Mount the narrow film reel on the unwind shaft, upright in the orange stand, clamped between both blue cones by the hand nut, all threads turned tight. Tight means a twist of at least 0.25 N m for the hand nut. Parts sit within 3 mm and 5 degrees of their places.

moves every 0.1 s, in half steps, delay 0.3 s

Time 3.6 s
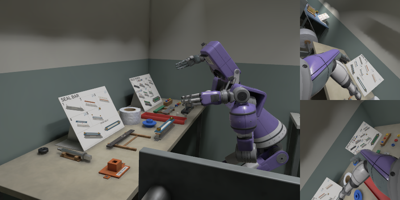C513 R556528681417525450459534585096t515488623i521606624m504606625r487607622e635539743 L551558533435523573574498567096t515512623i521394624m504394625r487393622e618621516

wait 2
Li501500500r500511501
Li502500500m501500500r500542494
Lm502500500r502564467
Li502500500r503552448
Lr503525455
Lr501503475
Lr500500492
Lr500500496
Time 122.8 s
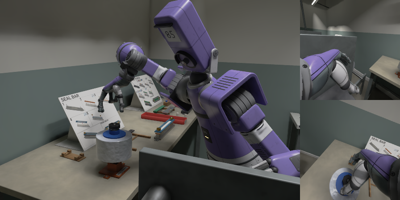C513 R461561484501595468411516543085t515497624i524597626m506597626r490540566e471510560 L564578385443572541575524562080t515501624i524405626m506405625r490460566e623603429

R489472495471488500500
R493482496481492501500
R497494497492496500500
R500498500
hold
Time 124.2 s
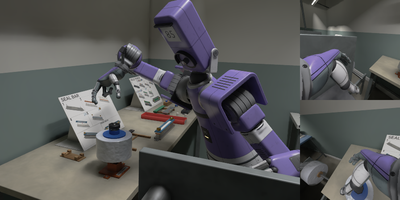C513 R458550481508577437406526520085t515497624i524597626m506597626r490540566e475525579 L564579385443572541575524562080t515501624i524405626m506405625r490460566e623603429

done
